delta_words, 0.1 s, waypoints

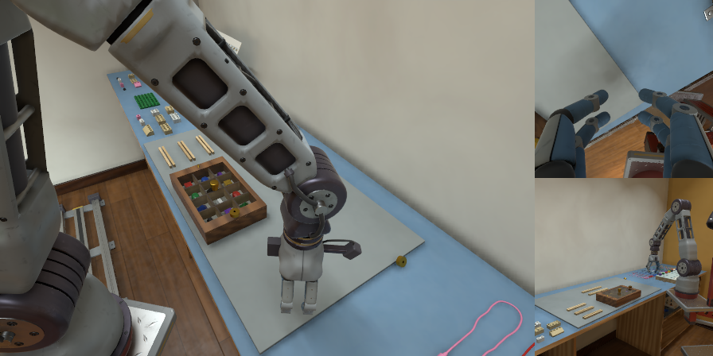R 50 496 287, -1 100 0, -5 0 -100, 42, tips 18 -29 147, 18 29 147, -18 29 147, -18 -29 147. Base. Camera 1402, 0 63 77, 100 0 0

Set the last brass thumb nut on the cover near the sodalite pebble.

R right 0 tipaway 0 open 1t500501500i500500500m500500500r500500500 B460465500
